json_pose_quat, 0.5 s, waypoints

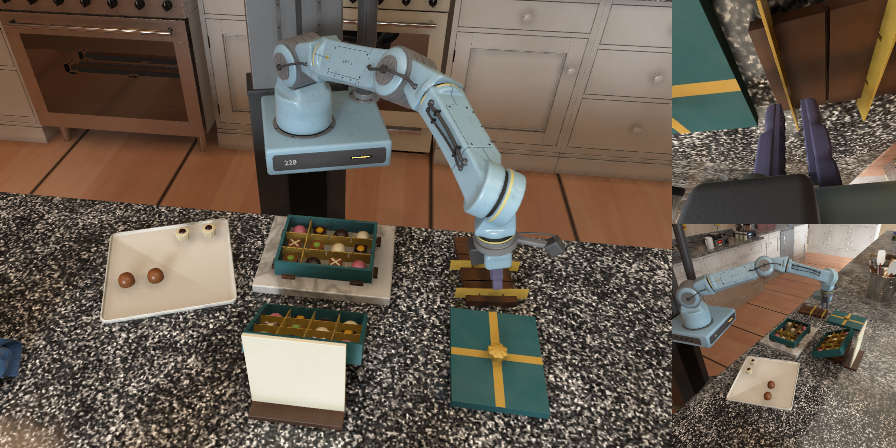R 739 270 55, 4 20 -98, -98 17 0, 13. Base. Camera 1369 -103 761, -75 11 -65, 14 99 0
{"arm": {"position": [0.739, 0.270, 0.055], "rotation": [0.081, -0.640, 0.761, 0.066], "gripper": 0.013}, "base": [0.000, 0.000, 0.000]}

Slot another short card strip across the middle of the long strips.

{"arm": {"position": [0.737, 0.271, 0.039]}}
